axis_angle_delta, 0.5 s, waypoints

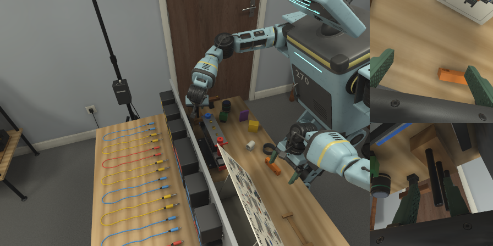R 552 -234 142, -15 -55 -82, 95 -30 2, 36. L 332 234 90, 25 4 -97, 18 -98 0, 106. Base. Camera 790 719 937, -12 -73 -68, -96 25 -9

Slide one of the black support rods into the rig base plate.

right position: -0.6 -3.1 -4.5; rotation: -0.11 0.45 0.88 2.6
left position: -0.4 0.2 -0.2; rotation: 0.48 -0.25 0.84 0.6
base: 0.0 0.0 0.0
